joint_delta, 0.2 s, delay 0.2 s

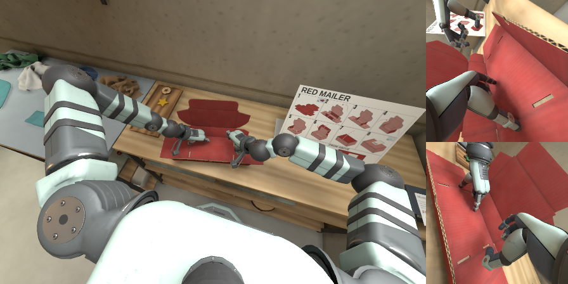R joints 68 30 91 115 41 44 -76, 432 33 858, 10 10 -99, 72 68 14, 29, tips 13 11 91, 13 68 91, 5 37 63, -8 34 55. L joints 104 46 24 113 -6 10 -108, 432 191 791, 17 6 -98, -45 89 -2, 62, tips 12 13 102, 13 -86 104, 5 -37 63, -8 -34 55. Torso joints 747. Base. Head 17 62. Camera 111 20 1461, 45 14 -88, 30 -95 0

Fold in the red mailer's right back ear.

R499597488347384216245500t500500500i500500500m500500500r500500500 L479491500482500497500485t503485504i504511503m500500500r500500500 T499
